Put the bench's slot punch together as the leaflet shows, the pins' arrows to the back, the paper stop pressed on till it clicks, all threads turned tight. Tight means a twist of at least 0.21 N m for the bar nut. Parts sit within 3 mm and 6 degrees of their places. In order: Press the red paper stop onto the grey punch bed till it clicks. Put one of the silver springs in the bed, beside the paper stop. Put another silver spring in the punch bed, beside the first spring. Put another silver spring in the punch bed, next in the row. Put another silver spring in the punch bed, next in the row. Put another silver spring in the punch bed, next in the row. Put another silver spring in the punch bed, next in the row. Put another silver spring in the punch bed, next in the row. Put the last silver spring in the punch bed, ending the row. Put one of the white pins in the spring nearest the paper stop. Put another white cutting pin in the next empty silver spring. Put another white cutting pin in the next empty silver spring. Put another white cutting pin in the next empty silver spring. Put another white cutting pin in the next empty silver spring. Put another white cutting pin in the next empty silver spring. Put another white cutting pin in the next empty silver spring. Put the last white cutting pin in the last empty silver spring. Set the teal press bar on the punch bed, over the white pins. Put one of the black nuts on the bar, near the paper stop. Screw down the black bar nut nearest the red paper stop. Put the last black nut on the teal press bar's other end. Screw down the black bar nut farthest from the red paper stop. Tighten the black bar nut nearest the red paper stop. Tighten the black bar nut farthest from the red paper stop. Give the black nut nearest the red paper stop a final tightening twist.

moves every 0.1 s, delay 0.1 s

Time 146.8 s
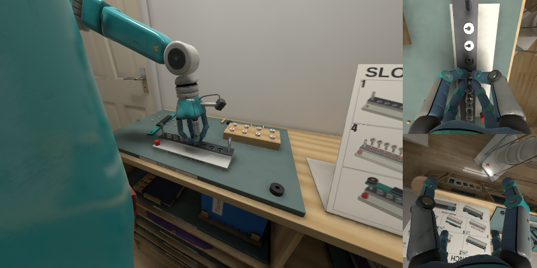C528 R588487239500600500443500582126t500427623i572500623m500572623r428500623e593420169 L494552340505600496534495406010t500512623i513500623m500489623r490500622e428470357 E555528

hold
hold
L499498499
Lt500496498i493501497m500506497r506501497
Lt500499499i498500499m500502499r502500499
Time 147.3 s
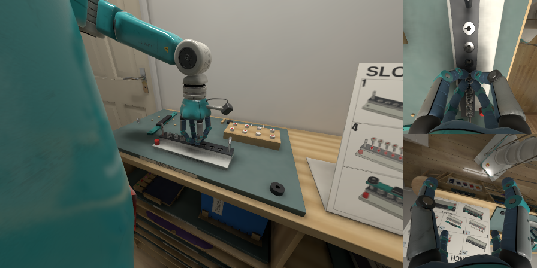C528 R588486239500600500443500582126t500427623i572500623m500572623r428500623e593420168 L495552340499600500534500406010t500512623i513500623m500489623r490500622e430471357 E555528

Lt500501500i501500500m500499500r499500500
Lt500502500i502500500m500498500r498500500
Lt500503500i503500500m500497500r497500500
Lt500504500i504500500m500496500r496500500
Lt500504500i504500500m500495500r494500500
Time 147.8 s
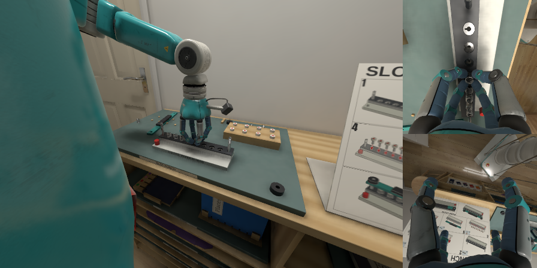C528 R588487239500600500443500582126t500427623i572500623m500572623r428500623e593420168 L495551340499600499534500406014t500514623i515500623m500487623r487500623e430471357 E555528

hold
Lt500502500m500497500
hold
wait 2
L500497500
L501489501
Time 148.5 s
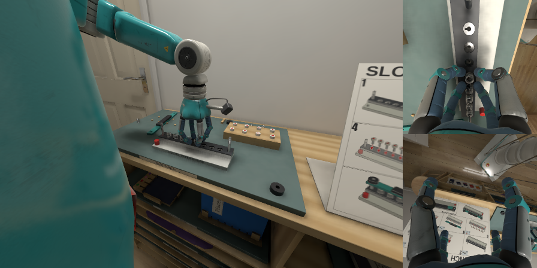C528 R588487239500600500443500582126t500427623i572500623m500572623r428500623e593420168 L495551340499600499534500406024t500519623i519500623m500481623r481500623e430471357 E555528

L505482503
L521485512
L538492522
L549496527501500499500
L552498528e542515506
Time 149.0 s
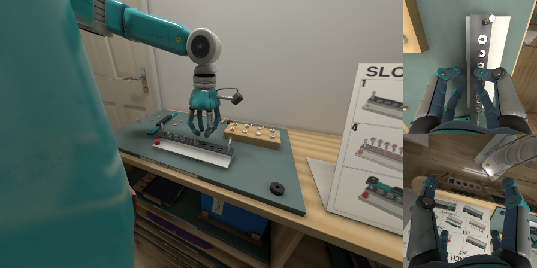C528 R588486239500600500443500582126t500427623i572500623m500572623r428500623e593420169 L504546345499600499534500406024t500519623i519500623m500481623r481500623e436472359 E555528

L551498528502500498500e543512503
L550498528
L550499528502500498500
L551499529
L552498529502500498500
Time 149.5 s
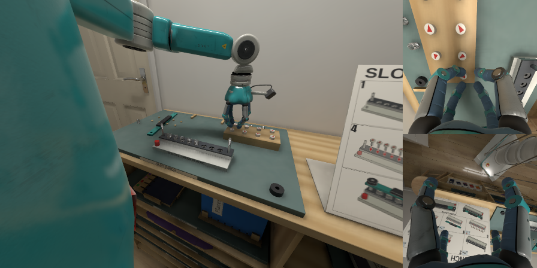C528 R588487239500600500443500582126t500427623i572500623m500572623r428500623e593420169 L534547362502600502534501406024t500519623i519500623m500481623r481500623e465482359 E555528

L550498528
L547499527502500498500
L542499524
L532506518
L520515512
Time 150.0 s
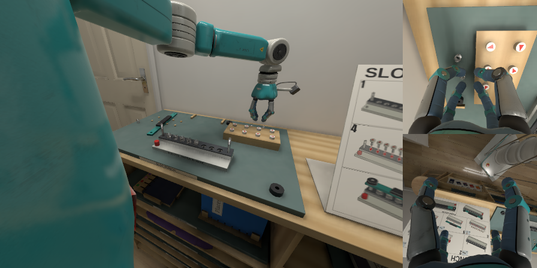C528 R588487239500600500443500582126t500427623i572500623m500572623r428500623e593420168 L558547375504600503534501406024t500519623i519500623m500481623r481500623e488484351 E555528

L508515506
hold
hold
hold
L500507500
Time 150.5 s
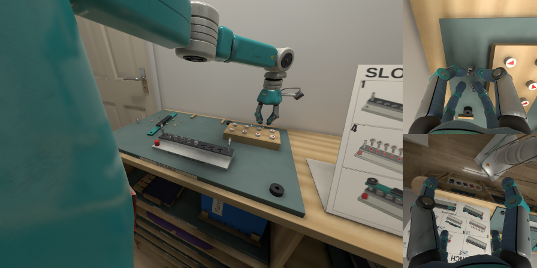C528 R588487239500600500443500582126t500427623i572500623m500572623r428500623e593420169 L563553379504600504534502406024t500519623i519500623m500481623r481500623e497486345 E555528

L499514500
L499516500501500500500
L499512500
L499506499
L499501499
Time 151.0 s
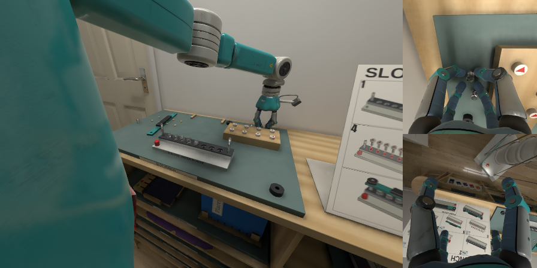C528 R588487239500600500443500582126t500427623i572500623m500572623r428500623e593420169 L563560379504600504534503406024t500519623i519500623m500481623r481500623e498490343 E555528

L499499500
hold
Lt500497500i496500500m500503500r503500500
Lt500491500m500504500r504500500
Lt500496500i495500500m500504500
Lt500496500i495500500m500505500r504500500
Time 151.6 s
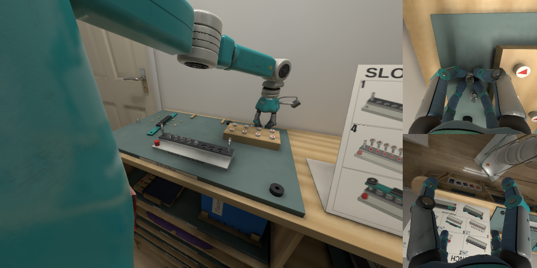C528 R588487239500600500443500582126t500427623i572500623m500572623r428500623e593420169 L563560379504600505534503406017t500514623i516500623m500484623r484500623e498490343 E555528

Lt500497500i495500500m500505500r504500500
Li495500500m500505500r504500500
Lt500500499i498500499m500501499r501500499
Lt500497497i494500496m500506496r505500497
L499496499t500494496i490500494m500510494r509500495
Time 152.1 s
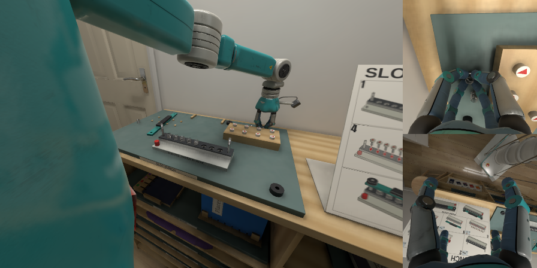C528 R588487239500600500443500582126t500427623i572500623m500572623r428500623e593420169 L563560379504600505534503406012t500512623i512500623m500487623r487500623e498490343 E555528

L499486499i491500495
L498475498m500508496
L489470492500500499500
L479471486
L468480480501500499500
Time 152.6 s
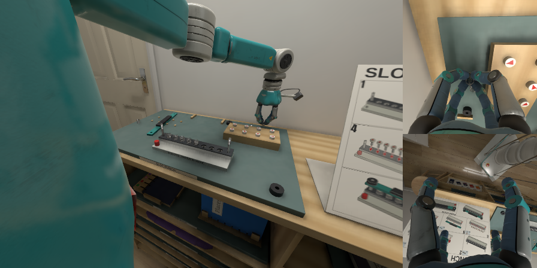C528 R588487239500600500443500582126t500427623i572500623m500572623r428500623e593420169 L560550377505600505534503406010t500511622i511500622m500488622r488500622e488484351 E555528

L461490474
L458497471502500500500
L457499471502500500500
L456499471502500499500
L457499471502500499500
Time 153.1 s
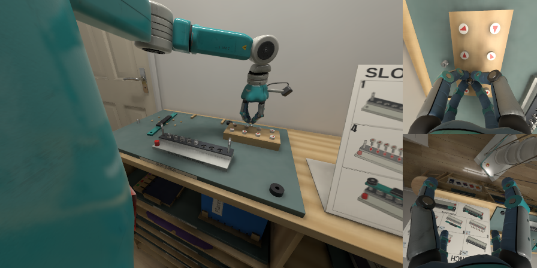C528 R588487239500600500443500582126t500427623i572500623m500572623r428500623e593420169 L539546363506599509534506406010t500511622i511500622m500488622r488500622e463480359 E555528

L457499471502500499500
L458499471502500499500
L458499471502500500500
L458499472502500500500
L458499472502500500500
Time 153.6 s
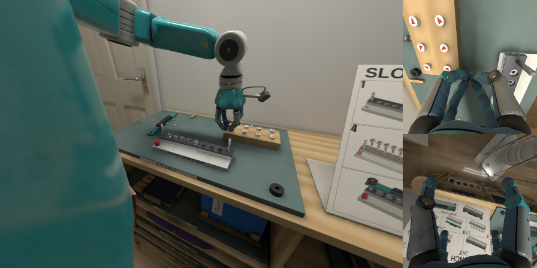C528 R588487239500600500443500582126t500427623i572500623m500572623r428500623e593420169 L517546348508599514534510407010t500511622i511500622m500488622r488500622e443475360 E555528

L461500474502500499500
L470505480
L480510486
L490508492
L496503497
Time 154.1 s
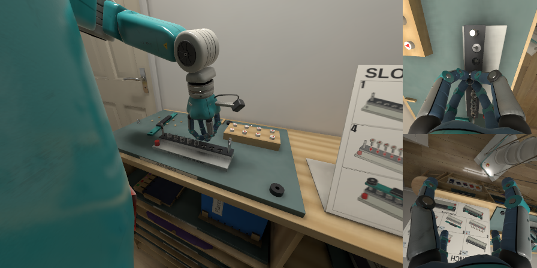C528 R588487239500600500443500582126t500427623i572500623m500572623r428500623e593420169 L501548338509598516534512407010t500511622i511500622m500488622r488500622e434473358 E555528

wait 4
L500499500
hold
L500499500
hold
hold
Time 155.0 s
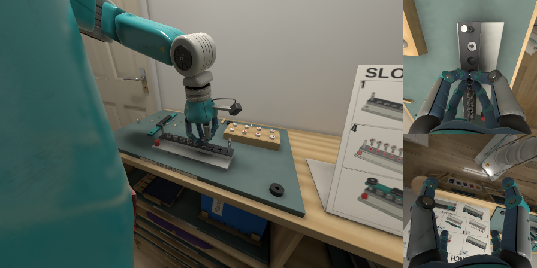C528 R588487239500600500443500582126t500427623i572500623m500572623r428500623e593420169 L501549337509598516534512407010t500511622i511500622m500488622r488500622e434474358 E555528

L500502500
L500504499501501501500
L500504499
L500503500500500500500
L499502499
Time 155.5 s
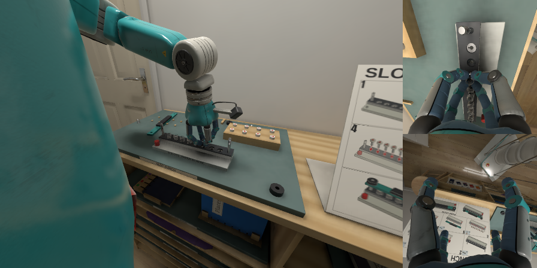C528 R588487239500600500443500582126t500427623i572500623m500572623r428500623e593420169 L501551337508598516534513407010t500511622i511500622m500488622r488500622e435476358 E555528

L498501497
L499500498499500500500
L500500500497500501500t500495498i492501496r508501496
L500500502492500504500
L501500504488500506500i492501496r508501496
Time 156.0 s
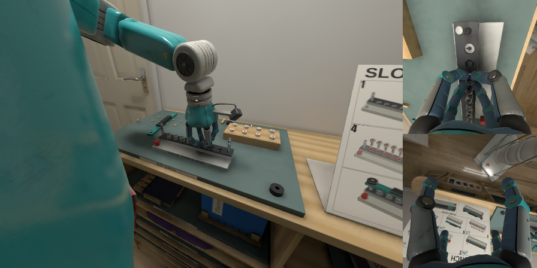C528 R588487239500600500443500582126t500427623i572500623m500572623r428500623e593420169 L501552337506599511533508406010t500511622i511500622m500488622r488500622e435476358 E555528

L501499503491500505500i492501496r508501496
L501498500496500502500i492501496r508501496
Li492501496r508501496
Li492501496r508501496
L499499500t500496498i494501497m500506497r506501497
Lt500499499i498500499m500502499r502500499
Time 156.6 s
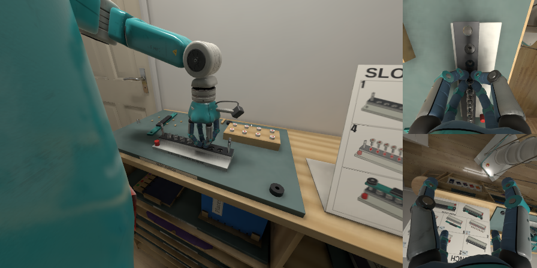C528 R588487239500600500443500582126t500427623i572500623m500572623r428500623e593420169 L501552337501600502533501406010t500511622i511500622m500488622r488500622e436475359 E555528

Lt500501500i501500500m500499500r499500500
Lt500502500i502500500m500498500r498500500
Lt500503500i503500500m500497500r497500500
Lt500504500i504500500m500496500r496500500
Lt500504500i504500500
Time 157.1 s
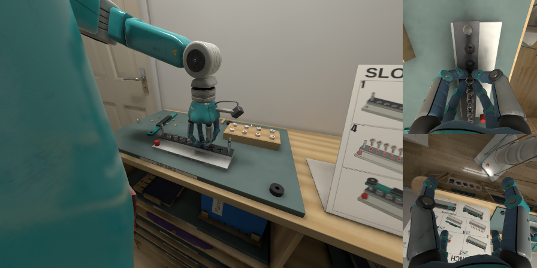C528 R588487239500600500443500582126t500427623i572500623m500572623r428500623e593420169 L501553337501600502533502406015t500514622i514500622m500485622r485500622e436475358 E555528

Lt500503500i504500500m500497500
Lt500502501r498500501
L500498500t500502501m500498501
L500496500
L498485501i501500501r499500500
L493475504
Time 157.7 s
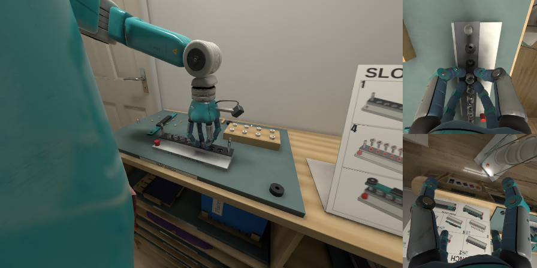C528 R588487239500600500443500582126t500427623i572500623m500572623r428500623e593420169 L501552337501600502533501406024t500519623i518500623m500481623r482500623e436475358 E555528

L479475515
L465483527
L456491534
L455497535
L456499536499500501500
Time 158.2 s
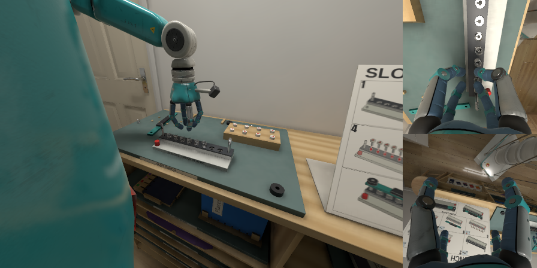C528 R588487239500600500443500582126t500427623i572500623m500572623r428500623e593420169 L483543352501600502533501406025t500519623i519500623m500481623r481500623e418458350 E555528

L456499536
L454498537
L454499536
L455499536
L455499536499500501500
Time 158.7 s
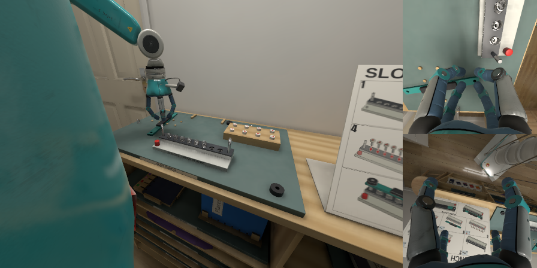C528 R588487239500600500443500582126t500427623i572500623m500572623r428500623e593420169 L459543371501600501534501406025t500519623i519500623m500481623r481500623e409446341 E555528

L455499536e494498494
L455499536
L455499536500501501500
L455500535
L458504533
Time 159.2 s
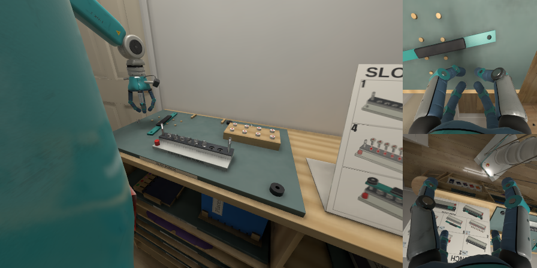C528 R588487239500600500443500582126t500427623i572500623m500572623r428500623e593420169 L435542391499600500533500406025t500519623i519500623m500481623r481500623e407446340 E555528

L463510530
L475519519
L489524508
L498517502
hold
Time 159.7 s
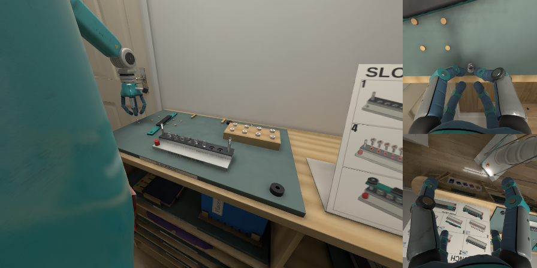C528 R588487239500600500443500582126t500427623i572500623m500572623r428500623e593420168 L424552400499600500533500406025t500519623i519500623m500481623r481500623e410453345 E555528

hold
hold
hold
L500506499499499500500
L500514498
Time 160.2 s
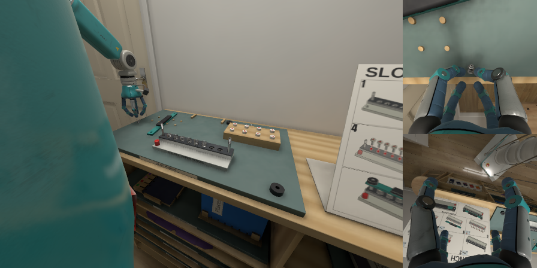C528 R588487239500600500443500582126t500427623i572500623m500572623r428500623e593420169 L424553400499600499534500406025t500519623i519500623m500481623r481500623e410454345 E555528

L500516498
L499513499
L499507498
hold
hold
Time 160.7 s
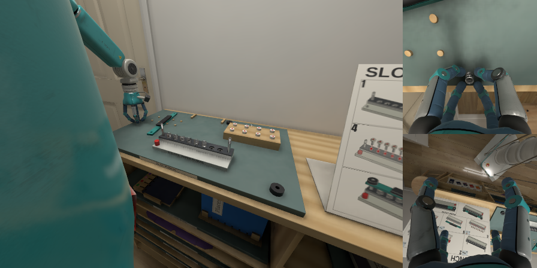C528 R588487239500600500443500582126t500427623i572500623m500572623r428500623e593420169 L424559399499600499534499406025t500519623i519500623m500481623r481500623e411457347 E555528

hold
Lt500494500i494500500m500506500r505500500
hold
Lt500494500i494500500m500506500r505500500
Lt500495500i494500500m500506500r505500500
Lr505500500
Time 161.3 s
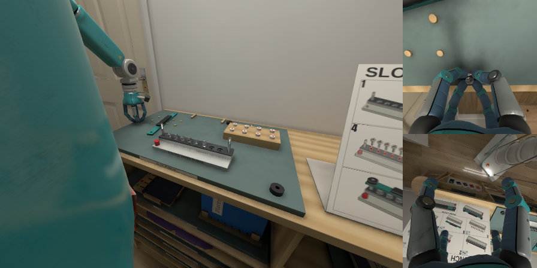C528 R588487239500600500443500582126t500427623i572500623m500572623r428500623e593420169 L424559399499600499534499406013t500513624i513500624m500487624r486500623e411457347 E555528

L500499500t500496498i494500497m500506497r505500498
L500499500t500494496i491500494m500510494r508500495
Lt500495496i493500495m500508495r506500496
L500494500t500496497m500507496r505500497
L500486500i494500497m500506497
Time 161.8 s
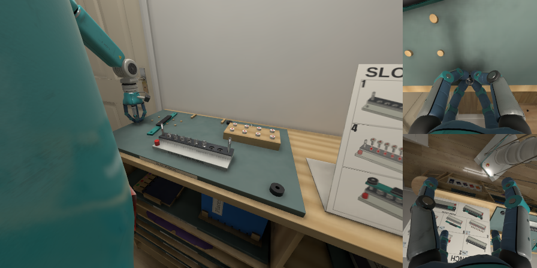C528 R588487239500600500443500582126t500427623i572500623m500572623r428500623e593420168 L424558399499600499534499406010t500512623i512500623m500488623r488500623e411457346 E555528

L501474499t500496498
L503461496
L512464489
L527479478499500499500
L538494470499500498500
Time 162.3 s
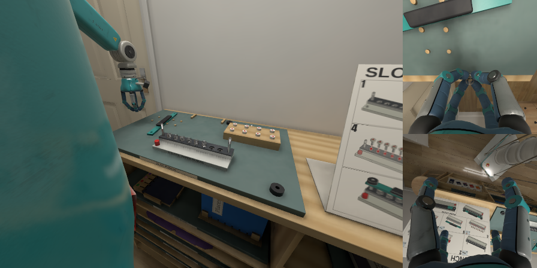C528 R588487239500600500443500582126t500427623i572500623m500572623r428500623e593420169 L429544396499600499534499406010t500512622i512500623m500488623r488500623e408449342 E555528

L541499468499500498500
L541499467499500498500
L541499467499500498500
L541499467498500497500
L542499467498500497500
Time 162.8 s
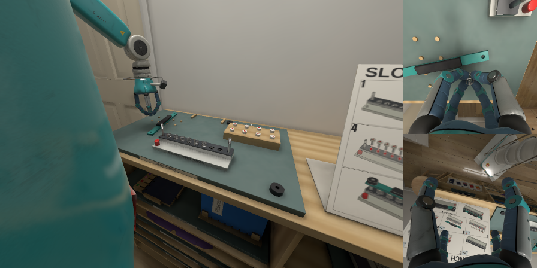C528 R588487239500600500443500582126t500427623i572500623m500572623r428500623e593420169 L453544377503600497534496406010t500512622i512500623m500488623r488500623e408446340 E555528

L541499467499500497500
L541499467499500497500
L541499468498500497500
L541499468498500497500
L541499467499500497500
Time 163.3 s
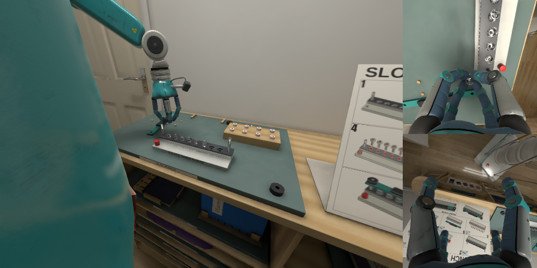C528 R588487239500600500443500582126t500427623i572500623m500572623r428500623e593420169 L475544359508600494533492406010t500512622i512500623m500488623r488500623e412452346 E555528

L541498467499500497500
L540498468e523520517
L540499468499500498500
L540499469499500498500
L538500469499500498500
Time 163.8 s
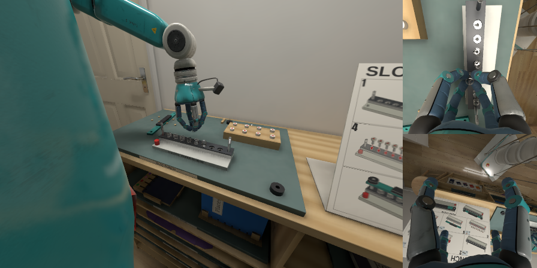C528 R588487239500600500443500582126t500427623i572500623m500572623r428500623e593420168 L497543342512599493533489406010t500512622i512500623m500488623r488500623e425463355 E555528

L530505475
L517515485
L506516495i495501498m500507496r505501497
L501508499
hold
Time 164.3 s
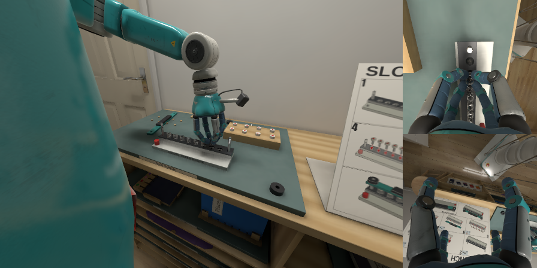C528 R588487239500600500443500582126t500427623i572500623m500572623r428500623e593420168 L506549335513599492533489406010t500512623i512500623m500488623r488500622e434472358 E555528

hold
hold
L499502499
L499504499
L499504499
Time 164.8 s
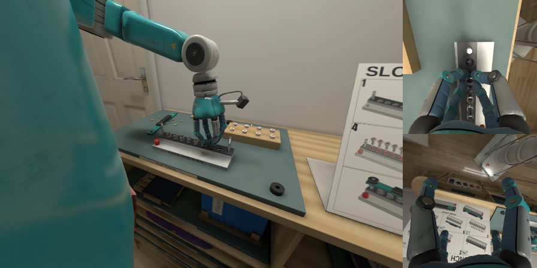C528 R588487239500600500443500582126t500427623i572500623m500572623r428500623e593420168 L506550335513599492533489406010t500512623i512500623m500488623r488500622e434472358 E555528

L499503500
L498501501
L498500501
L498500500501499500500
L499501499502499502500i494501497r504501498
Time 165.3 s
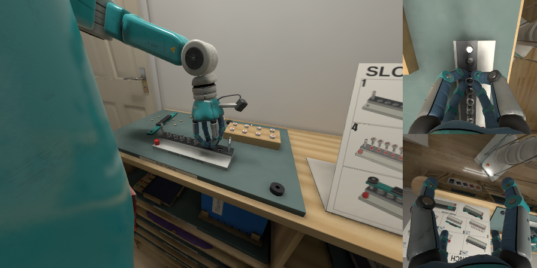C528 R588487239500600500443500582126t500427623i572500623m500572623r428500623e593420168 L506551335513599493533489406010t500512623i512500623m500488623r488500622e434473358 E555528

L502501498504500509500
L503500498506500513500
L503499499504500510500
hold
hold
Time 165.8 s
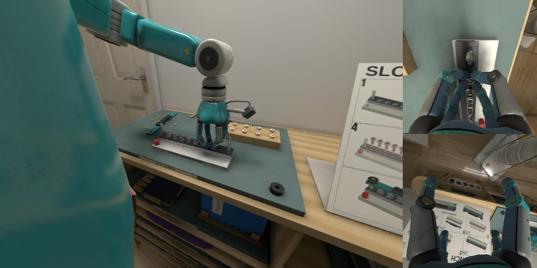C528 R588487239500600500443500582126t500427623i572500623m500572623r428500623e593420168 L507552335499600499534500406010t500512623i512500623m500488623r488500622e443476360 E555528

hold
Lt500497499i496501498m500505498r503501499
Lt500499499i498500499m500502499r501500499
L499498499t500501500i501500500m500499500r499500500
Lt500502500i502500500m500498500r498500500
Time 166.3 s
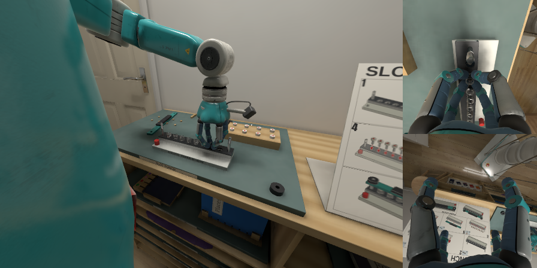C528 R588487239500600500443500582126t500427623i572500623m500572623r428500623e593420168 L507552335499600499534499406012t500513623i512500623m500487623r487500622e443476360 E555528

Lt500503500i503500500m500497500r497500500
Lt500504500i504500500m500496500r496500500
Li504500500m500496500r497500500
Lt500503500i504500500
Lm500498500r498500501
hold
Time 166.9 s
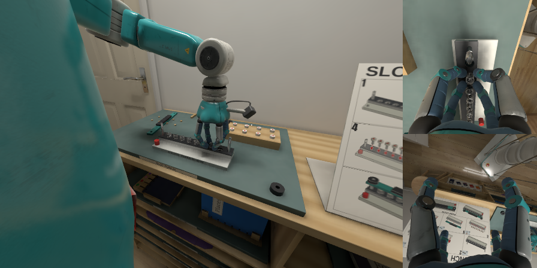C528 R588487239500600500443500582126t500427623i572500623m500572623r428500623e593420168 L507552335499600499534499406022t500518623i518500623m500482623r483500622e443476360 E555528

L500497500
L502487503
L507477508
L520480521
L532488534
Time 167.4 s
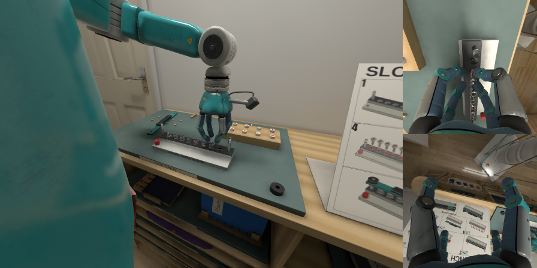C528 R588487239500600500443500582126t500427623i572500623m500572623r428500623e593420169 L511545339499600499534500406023t500518623i519500623m500482623r482500623e444474360 E555528

L539495540
L540498542
L539499541e533505499
L539498542
L540498541
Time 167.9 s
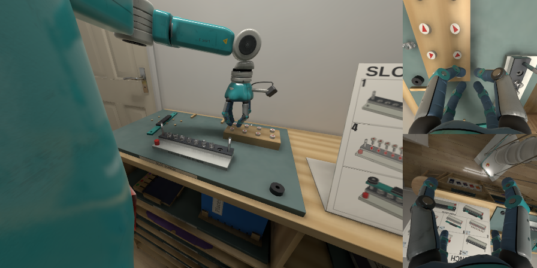C528 R588487239500600500443500582126t500427623i572500623m500572623r428500623e593420168 L532545362499600498534499406023t500518623i519500623m500482623r482500623e462477360 E555528

L539499541
L537501539
L533504535
L523512525
L512519514
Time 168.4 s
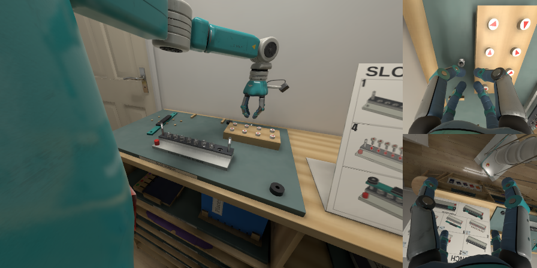C528 R588487239500600500443500582126t500427623i572500623m500572623r428500623e593420168 L550548380499600498534499406023t500518623i519500623m500482623r482500623e485482352 E555528

L504516507
hold
L499500500
hold
hold
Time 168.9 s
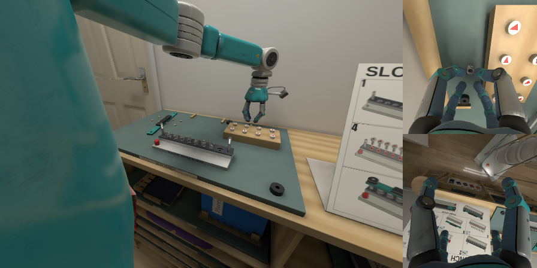C528 R588487239500600500443500582126t500427623i572500623m500572623r428500623e593420168 L552552382499600499534499406023t500518623i519500623m500482623r482500623e489484350 E555528

L500505499501500500500
L499513499
L499515499
L499513499
L500507499
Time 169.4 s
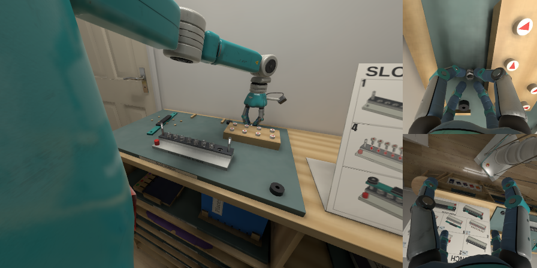C528 R588487239500600500443500582126t500427623i572500623m500572623r428500623e593420168 L551558382499600500534500406023t500518623i519500623m500482623r482500623e489487350 E555528

L499502499
hold
hold
hold
hold
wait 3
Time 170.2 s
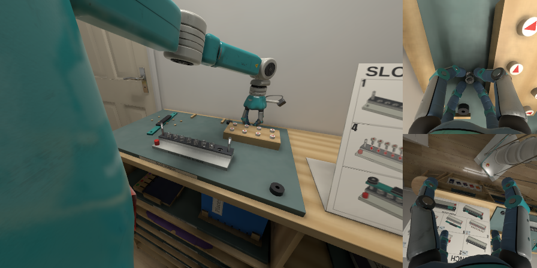C528 R588487239500600500443500582126t500427623i572500623m500572623r428500623e593420168 L551559382499600500534500406023t500518623i519500623m500482623r482500623e490488349 E555528

Lt500496500i496500500m500504500r505500500
hold
Lt500496500i495500500m500504500r505500500
Lt500496500i495500500m500505500r505500500
Lt500496500i495500500r504500500
Lt500499500i499500499m500501499r501500499
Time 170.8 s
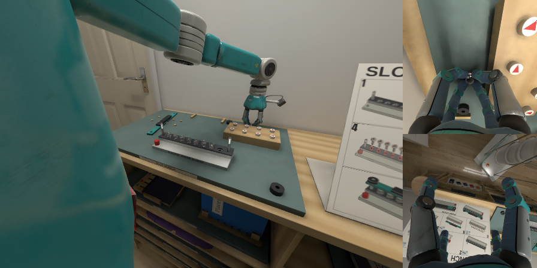C528 R588487239500600500443500582126t500427623i572500623m500572623r428500623e593420168 L551559382499600500534500406012t500513623i513500623m500487623r488500624e490488349 E555528

Lt500498498i495500497m500505497r506500497
Lt500495496i490500494m500509494r510500494
L499493499i491500496m500509496
L499479499t500495498i492500496m500507497
L499464499r508500496
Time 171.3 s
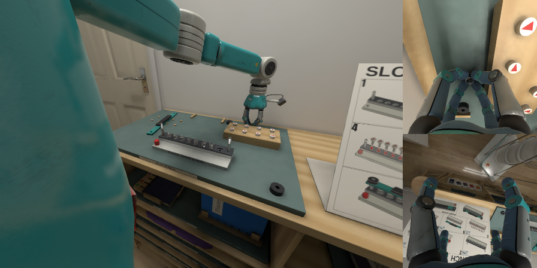C528 R588487239500600500443500582126t500427623i572500623m500572623r428500623e593420168 L551556382499600500534500406010t500512622i512500622m500488622r489500622e489486350 E555528

L499452499
L495452494501495499500
L485465481501485499500
L475480469501476499500
L468490461502468498500
